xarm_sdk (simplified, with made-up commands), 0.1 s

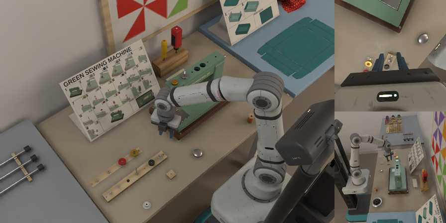R 448 191 891, -1 -1 -100, -89 -46 1, 36. Base. Camera -146 721 2079, 45 -41 -79, -67 -75 0
arm.set_servo_cartesian([447.8, 190.6, 890.7, 179.4, -0.3, -62.8])
arm.set_gripper_position(276)
base.move(0.0, 0.0, 0.0)

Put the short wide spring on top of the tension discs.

arm.set_servo_cartesian([439.3, 207.9, 865.5, 179.6, -0.2, -68.4])
